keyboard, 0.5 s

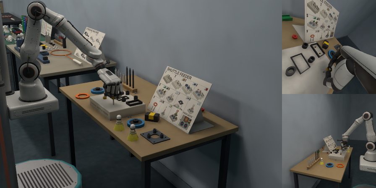R -168 777 2021, -1 100 -6, 80 -3 -59, 7, tips 24 46 155, 25 85 156, 9 64 90, -15 60 80, -31 59 73. Base. Camera 875, 0 35 94, 100 0 0

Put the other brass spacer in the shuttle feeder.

> f37 s1 x7
